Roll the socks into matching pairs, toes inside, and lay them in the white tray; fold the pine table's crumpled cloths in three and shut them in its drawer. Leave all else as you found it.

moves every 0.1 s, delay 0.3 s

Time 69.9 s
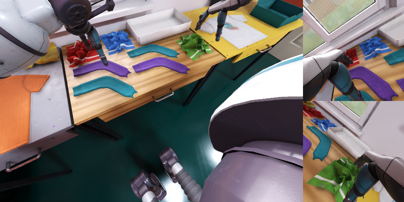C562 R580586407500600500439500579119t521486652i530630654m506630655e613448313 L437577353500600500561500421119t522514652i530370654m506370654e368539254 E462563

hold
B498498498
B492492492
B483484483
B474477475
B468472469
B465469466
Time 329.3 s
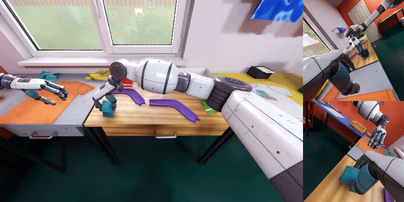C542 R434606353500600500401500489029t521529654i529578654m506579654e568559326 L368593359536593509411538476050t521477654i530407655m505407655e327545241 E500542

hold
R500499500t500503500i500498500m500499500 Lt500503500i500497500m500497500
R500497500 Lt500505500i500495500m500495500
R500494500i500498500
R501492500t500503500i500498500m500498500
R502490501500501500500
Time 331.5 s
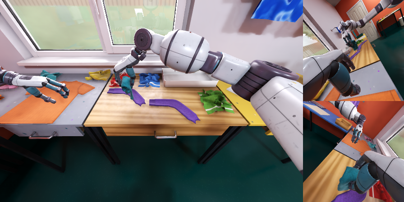C542 R466578376499600500401499513020t521534653i529574654m506575654e591544322 L369591362534594509409535478060t521482654i530402655m505402655e328546245 E500542

R537497533501507500500 L506497512500502502500
R539498534501508499500 L508497515499502502500
R539497536500508499500 L511497519499503503500
R541498537500508500500e509496496 L512497521499503504500
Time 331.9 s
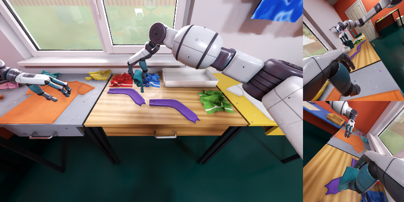C542 R481575389499600499403500524020t521534653i529574654m506575654e597542319 L370590365532594507408533480060t521482654i530402655m505402655e330547250 E500542

R541499538500509500500e507496497 L513497523500503504500
R541499538501509500500e504496498 L515496524500504504500e513498530
R539498537501508499500e500496500 L516497525499504504500e515497531
R538498537501508499500e498495501 L518496525499504504500
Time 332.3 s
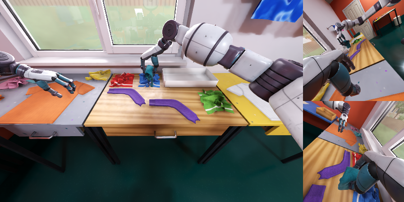C542 R498574404500600499406500535020t521534653i529574654m506575654e601541318 L375588373528596505406529483060t521482654i530402655m505402655e335548260 E500542

R536500536500508500500e495497502 L518498525499503505500
R533500534500507500500e493497502 L519497524500503505500
R531500532501507499500e491496504 L520499523500503504500
R528501530501507499500e489495505 L520500521500504504500
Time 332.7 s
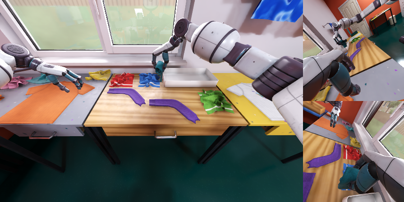C542 R515573420500600499411500546020t521534653i529574654m506575654e600540318 L382587383523597502403523489060t521482654i530402655m505402655e342546274 E500542

R525502528501506499500 L521500520500504505500
R523506526501506499500 L525501520500503505500
R522510525501505499500 L528502519500502505500
R520513524500505500500 L531502519500503505500
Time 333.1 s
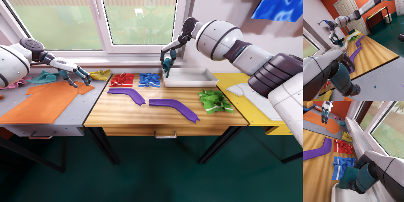C542 R528574433499600499416500555020t521534653i529574654m506575654e594538320 L390587392517599501402517494060t521482654i530402655m505402655e349546285 E500542

R518514522500505500500 L532503518500503505500
R515515520501505499500 L532504517500503505500e520495520
R513515517501504499500 L530504515500502504500
R509512513 L524502512501502503500
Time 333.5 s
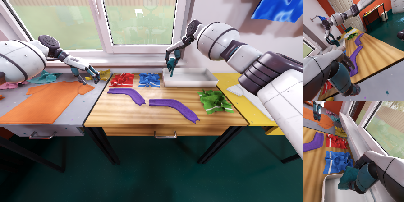C542 R537577443499600499421500561020t521534653i529574654m506574654e587539323 L401587400510600500401510498060t521482654i530402655m505402655e358545295 E500542

R506508509500502499500 L517502508500501503500
R502504505 L508501504
hold
R500500500501500500500
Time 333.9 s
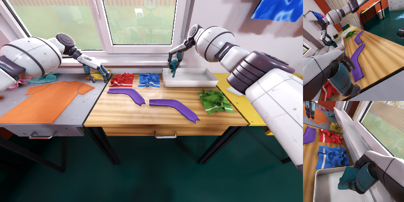C542 R543583450499600499424500565020t521534653i529574654m506574654e578539326 L413589405504600500400504501060t521482654i530402655m505402655e365544302 E500542

hold
hold
R500500500
hold
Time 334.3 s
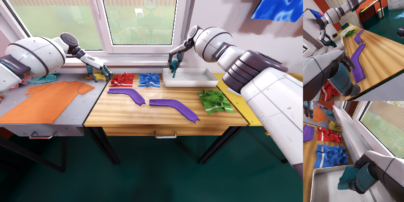C542 R543583451500600500424500565020t521534653i529574654m506574654e578539326 L414589406503600499400503501060t521482654i530402655m505402655e366544302 E500542

hold
hold
hold
hold
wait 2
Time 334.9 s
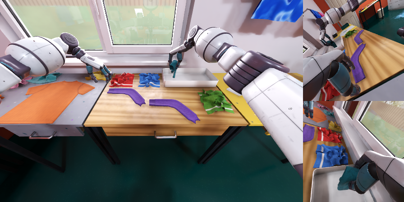C542 R543583451500600500424500565020t521534653i529574654m506574654e579539326 L414589406503600500400503501060t521482654i530402655m505402655e366544302 E500542

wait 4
R500501501502500502500
R500502502504500505500
R501504503507500508500
R502506504509500510500 L501500500
R503509503509500511500e529522488
R502510502509500511500
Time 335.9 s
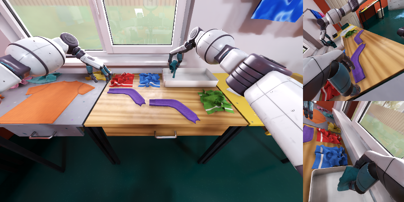C542 R543584452494600505425492565020t521534653i529574654m506574654e584543324 L414589406503600500400503501060t521482654i530402655m505402655e366544302 E500542

R502512500508500510500
R502514499507500509500
R503516498506500507500
R504517497504500505500
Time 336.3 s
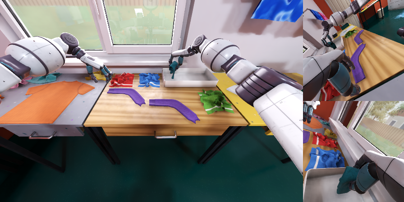C542 R543588453479596518427473563020t521534653i529574654m506574654e595552319 L414589406503600500400503501060t521482654i530402655m505402655e366544302 E500542

R504517497
R505515496499500500500
R506512495497500496500
R508512493494500493500
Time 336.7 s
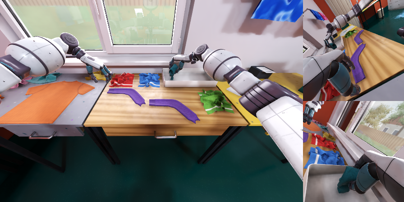C542 R543594452473593523429464561020t521534653i529574654m506574654e599559316 L414589406503600500400503501060t521482654i530402655m505402655e366544302 E500542

R507510493492500491500
R507509493491500490500
R506508494491500489500
R506508494491500489500
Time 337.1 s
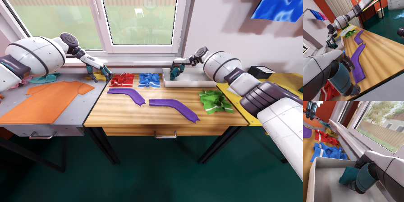C542 R547600449480597516427474563020t521534653i529574654m506574654e599559316 L414589406503600500400503501060t521482654i530402655m505402655e366544302 E500542

R505506496491500489500
R504506496491500490500
R503503497493500491500
R502503498495500493500
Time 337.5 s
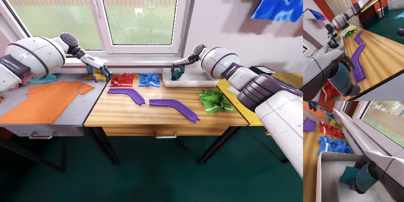C542 R550604446495600504424494565020t521534653i529574654m506574654e594553319 L414589406503600500400503501060t521482654i530402655m505402655e366544302 E500542

R501500499497500496500
hold
hold
hold
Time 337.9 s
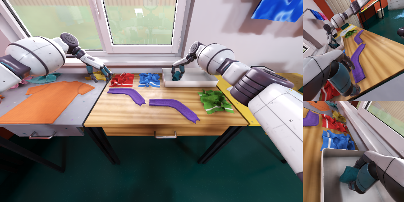C542 R552605445505600496424506565020t521534653i529574654m506574654e588550322 L414589406503600500400503501060t521482654i530402655m505402655e366544302 E500542

R499501500
R499502501500500501500t500494500i500508501m500508501
R498502501501500501500t500481501i501524502m500519502
R498501501501500501500t500474500i500532500m500533500
R499501501501500501500t500479500i500527499
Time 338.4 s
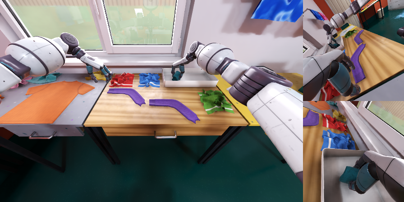C542 R552605445505600496425507565020t521534653i529574654m506575654e587550322 L414589406503600500400503501060t521482654i530402655m505402655e366544302 E500542

R499501501t500488499m500517498
R498501501501500501500m500506499
R498501501m500502500
R499501501501500501500
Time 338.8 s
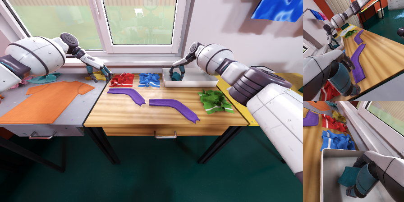C542 R551605446503600497424505565078t521509654i530607655m506607655e587551322 L414589406503600500400503501060t521482654i530402655m505402655e366544302 E500542

R498501502
R498501502501500501500
R497501502
hold
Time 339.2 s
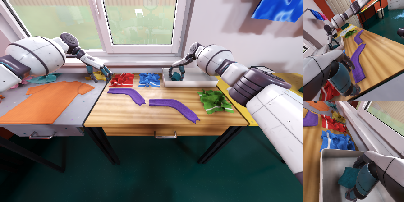C542 R550606446502600498424503565084t521506653i530610655m506610654e587551322 L414589406503600500400503501060t521482654i530402655m505402655e366544302 E500542

R498500502501500501500
R498500502
R498501502
R498501501
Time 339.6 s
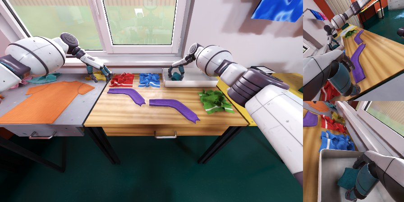C542 R549606447501600499424502565084t521506653i530610655m506610654e587552322 L414589406503600500400503501060t521482654i530402655m505402655e366544302 E500542

R498500501500500501500
R499500501
Re500497499
R500499500
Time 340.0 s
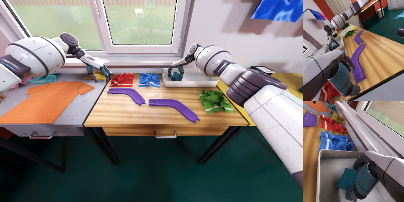C542 R549606448501600500424501565084t521506653i530610655m506610654e586552323 L414589406503600500400503501060t521482654i530402655m505402655e366544302 E500542

R500497500
R500496500
R500495501
R500493500
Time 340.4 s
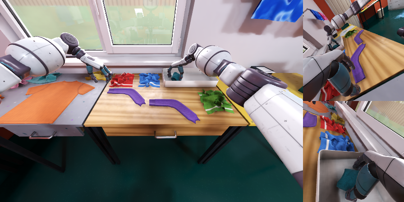C542 R548606448500600500424500565084t521506653i530610655m506610654e586551323 L414589406503600500400503501060t521482654i530402655m505402655e366544302 E500542

R500492500
R500489500
R500486500
R500484500
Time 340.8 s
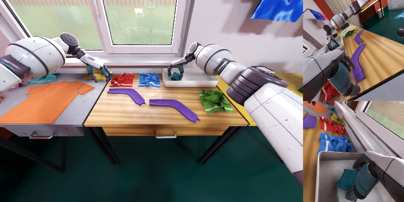C542 R548604448500600500424500565084t521506653i530610655m506610654e586550323 L414589406503600500400503501060t521482654i530402655m505402655e366544302 E500542

R500482500
R499479500
R500479500
R500487500
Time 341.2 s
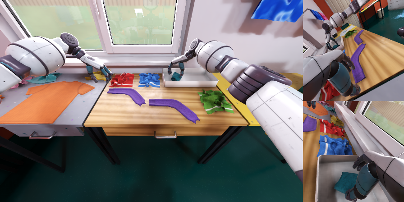C542 R548598448500600500424500565084t521506653i530610655m506610654e586547323 L414589406503600500400503501060t521482654i530402655m505402655e366544302 E500542

R500495500
hold
hold
R499497498t500503500i500499500m500498500 Lt500496500i500502500m500502500
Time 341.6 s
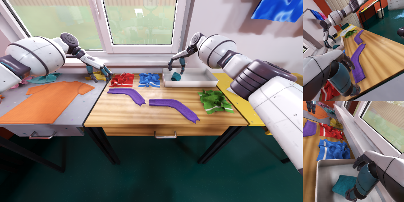C542 R548591448500600500424500565084t521506653i530610655m506610654e586544323 L414589406503600500400503501060t521482654i530402655m505402655e366544302 E500542

R498494495501501500500t500506500i500495500m500495500 Lt500493500i500505500m500506500
R496490492t500509500i500492500m500492500e519496494 L501500500t500490500i500509500m500509500
R495489489500502500500t500511500i500490500m500490500 Lt500495500i500511500m500510500
R491489486500502500500t500511500i500490500m500489500 L502501501t500496500i500505500m500505500
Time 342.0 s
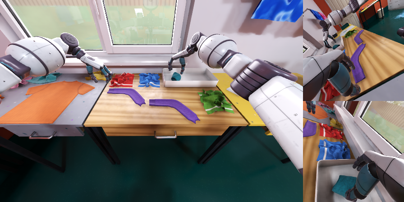C542 R548590447500600500424500566082t521507653i530610655m506609654e589544322 L414589406503600500400503501057t521480654i530403655m505403655e366544302 E500542

R488494482500503500500t500510500i500489500m500489500 L501502501t500496500i500504500m500504500
R483497479500503501500t500509500i500489500m500489500 L502503501
R480498476500503501500t500509500i500489500m500494500 L502503500t500497499i500504499m500502499
R476499473500503501500t500507500i500495500m500495500 L502503500501501499500i500501500m500501500
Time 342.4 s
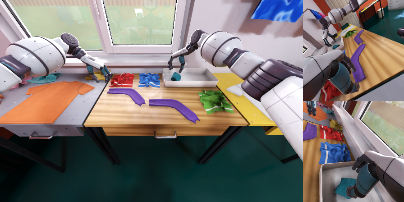C542 R545586443501600501426500568057t521520653i530597655m506597654e598543319 L415589406503600500400503501040t521473654i530413655m505413655e366544303 E500542

R473499470500504501500t500502500i500497500m500496500e522498489 L501503500t500499500
R469499468501504502500t500498500i500499500m500499500e520497490 L501504501500500499500i500499500
R467499467501504502500t500506499i500494499m500498500e517498490 L502504501
R466500466501504502500t500501500i500499500e513500492 L502503501500500499500
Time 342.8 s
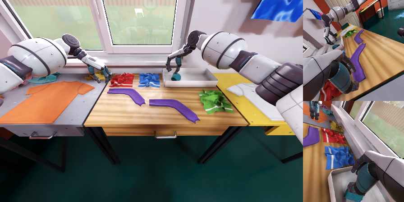C542 R536586432500600501430499571037t521529653i530586655m506588654e608544314 L415591406504600500400504502034t521469653i530416654m505415654e366545303 E500542

R466501466500504502500t500503500i500498500e510498494 L502504500500500499500
R467500466500503502500t500499500i500502500 L502505501500500498500
R467499466501503501500i500502500 L502505501
R470500467501503501500 L502505501
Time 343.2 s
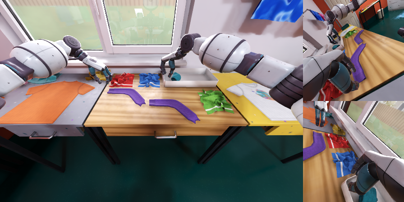C542 R522586418498600503435496576033t521531653i530583654m506585654e614543310 L416592407505600500400505502034t521469653i530415654m505415655e367546303 E500542

R471501467500503501500 L501504500
R473504468500503501500e500499500 L501505500
R473508467501502501500 L502506501500500499500
R473511467501502501500 L502506501
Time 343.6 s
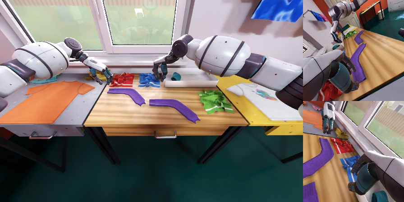C542 R509586404497600505439494579034t521531653i530585655m506585654e616543309 L417594407507600500400507502034t521469653i530415654m505415655e367547303 E500542

R474515467500502501500 L501506501
R474517467500502501500e495507503 L501506501
R475519467500502500500e495506503 L502507500500500499500
R476518469500502500500 L502506500
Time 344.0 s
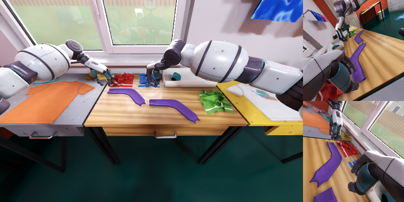C542 R497590390496600506442492581034t521531653i530585655m506585654e615545309 L418597407508600500400508502034t521469653i530415654m505415655e368549303 E500542

R479517473500502500500 L501505500
R484514479500501501500 L501505500
R489510485500501501500 L501504500
R494505492
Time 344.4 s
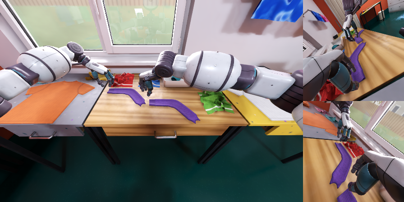C542 R487597377495600507444492583034t521531653i530585655m506585654e613549311 L418599407509600500400509502034t521469653i530415654m505415655e368550303 E500542

R498502497500500500500
L500500500
hold
R500501500 L500501500
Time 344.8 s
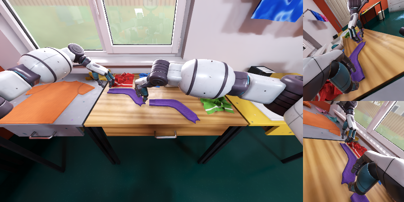C542 R482601372495600507446491584034t521531653i530585655m506585654e611551311 L419600407509600500400509502034t521469653i530415654m505415655e368551303 E500542

R500505500 L500506500
R499511500 L501511500e500501499
R499514501 L502514500
R499514501 L502513501
R499514500e499504500 L501514500
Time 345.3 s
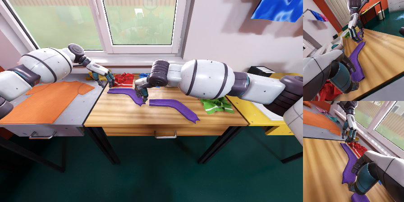C542 R483602372495600507445491583034t521531653i530585655m506585654e611552311 L419602407509600500400509502034t521469653i530415654m505415655e368551303 E500542

R499513500 L501512500
R500507500 L501508500
R500503500
hold
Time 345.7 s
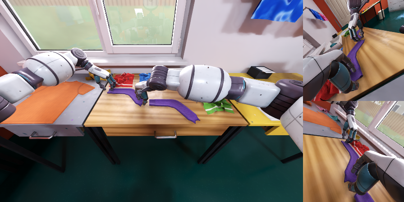C542 R482608372495600507445491583034t521531653i530585655m506585654e611555311 L419608407509600500400509502034t521469653i530415654m505415655e369553303 E500542

hold
L500502500
R500501500
hold
R500502500 L500503500
Rt500500501
R500503501 Lt500501500
Rt500499501
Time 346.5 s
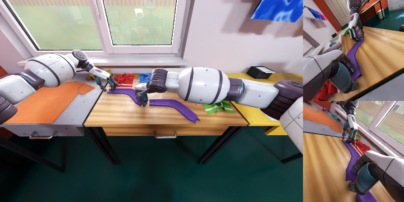C542 R482610372495600507445491583034t521531653i530585655m506585654e611555311 L419609408508600500400508502034t521469653i530415654m505415655e369554304 E500542

R500503501
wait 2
R499503501t500504500i500497500m500497500 Lt500496500i500502500m500504500
R499502502t500506500i500495500m500495500 L502503500t500495500i500504500m500505500
R498502503i500495500m500495500 L503503500m500506500
R498502504t500506500i500495500m500495500 L504503501t501495500i500504500m500506500
R498502504t500505500i500495500m500495500 L504503501t501495500i500504500m500506500
